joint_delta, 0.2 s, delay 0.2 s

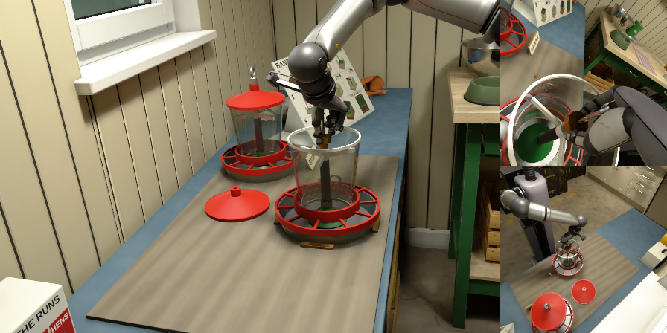R joints 115 8 58 89 114 99 9, 453 -27 211, 17 -1 -99, -47 -88 -7, 12, tips 12 24 104, 14 57 105, 6 38 52, -8 36 47. Torso joints 819. Base. Camera 256 930 569, 33 -86 -39, -94 -32 -10

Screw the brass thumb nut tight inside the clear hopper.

R491498498471529509541488t509541475i507461476m500500500r500500500 B500500500
